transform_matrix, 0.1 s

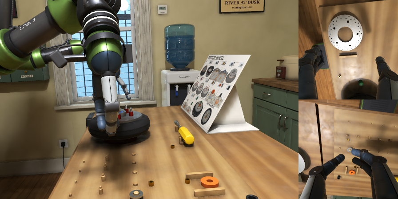R 447 -381 168, 0 0 -100, -20 98 0, 16, tips 0 -17 146, 12 16 147, -12 16 146. L 403 282 105, -1 11 -99, 99 -17 -2, 126, tips 0 75 145, 12 -74 147, -12 -74 147. Base. Camera 486 -800 284, 7 98 -18, 100 -8 -4
right matrix: -0.980 -0.200 0.000 0.447 -0.200 0.980 0.003 -0.381 -0.001 0.003 -1.000 0.168; gripper: 0.016; thumb: 0.000 -0.017 0.146; index: 0.012 0.016 0.147; middle: -0.012 0.016 0.146
left matrix: 0.172 0.985 -0.006 0.403 0.979 -0.170 0.109 0.282 0.106 -0.024 -0.994 0.105; gripper: 0.126; thumb: 0.000 0.075 0.145; index: 0.012 -0.074 0.147; middle: -0.012 -0.074 0.147
base: 0.000 0.000 0.000

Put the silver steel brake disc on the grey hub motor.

right matrix: -0.980 -0.200 0.000 0.447 -0.200 0.980 0.003 -0.381 0.000 0.003 -1.000 0.168; thumb: 0.000 -0.017 0.145; index: 0.012 0.017 0.147
left matrix: 0.080 0.997 -0.003 0.396 0.988 -0.079 0.135 0.326 0.134 -0.014 -0.991 0.083; thumb: 0.000 0.075 0.146
